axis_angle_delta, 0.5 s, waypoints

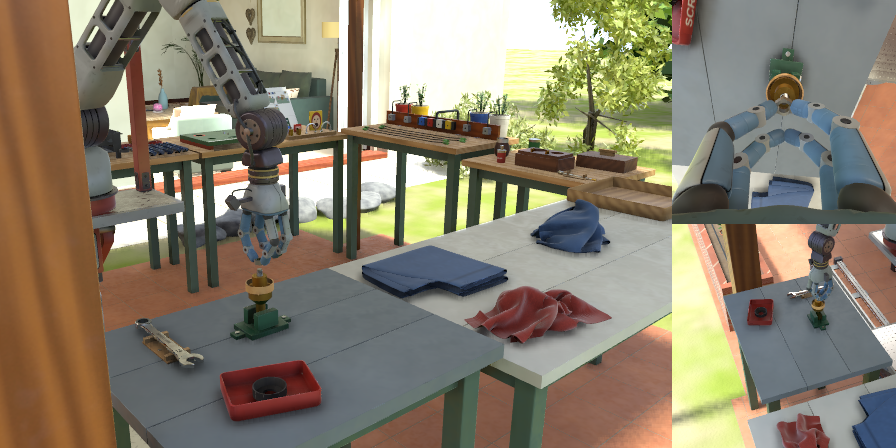R 669 195 157, 1 0 -100, -99 -15 -1, 14, tips 18 -15 146, 18 15 146, -18 6 143, -18 -6 143. Camera 1692 -491 590, -73 62 -29, 65 76 0

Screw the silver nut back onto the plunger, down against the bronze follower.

position: -0.1 0.0 -1.3; gripper: 0.0; thumb: 0.0 1.1 -0.5; index: 0.0 -1.6 -0.6; middle: 0.0 -0.7 -0.3; ring: 0.0 0.7 -0.4
